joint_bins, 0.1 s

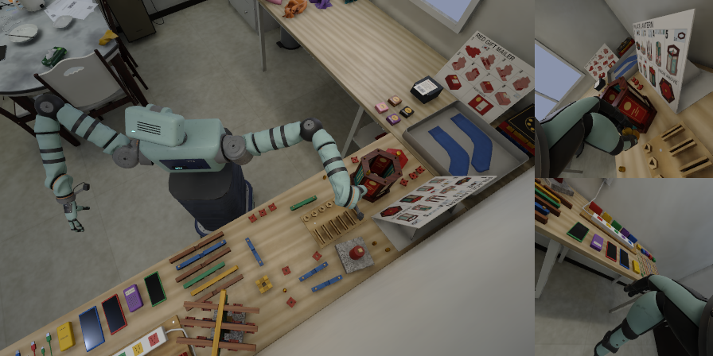R joints 48 147 -74 136 -63 13 172, 315 -459 954, 0 0 -100, 100 0 0, 81, tips 13 -10 103, 18 89 104, 3 90 105. L joints 90 120 -90 87 119 -127 160, 276 707 1022, -3 3 -100, 66 -75 -4, 8, tips 13 -28 104, 18 -50 105, 4 -47 106. Torso joints 194. Base. Camera 684 386 2052, -44 -3 -90, 1 100 -4

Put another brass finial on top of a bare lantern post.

128 130 128 130 128 127 129 255 128 128 128 128 128 128 128 128 128 128 129 127 127 127 131 125 0 128 128 128 128 128 128 128 128 128 128 123 136 128
